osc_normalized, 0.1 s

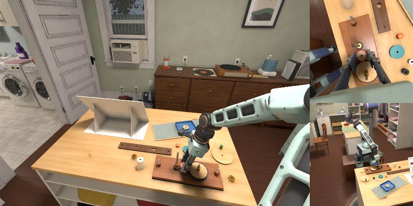R 446 -33 66, 5 25 -97, 98 -21 -1, 41. Base. Camera 10 131 684, 85 -4 -52, -4 -100 0

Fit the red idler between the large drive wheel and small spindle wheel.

[0.000, 0.000, -0.013, 0.000, 0.000, 0.000, 0.56, 0.000, 0.000, 0.000]
